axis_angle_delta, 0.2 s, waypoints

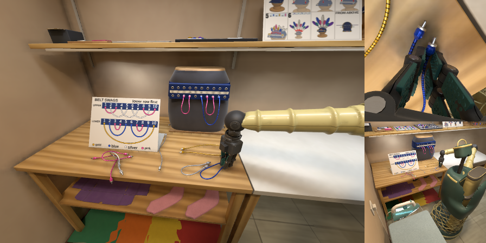R 545 -297 824, 0 -1 -100, -96 -27 0, 12. Head -9 28. Camera 141 -15 1290, 87 -14 -47, -16 -99 0

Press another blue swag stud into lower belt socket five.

position: 0.0 0.0 6.0; rotation: 0.57 0.31 -0.76 0.6; gripper: 0.0
head: 0.6 0.6
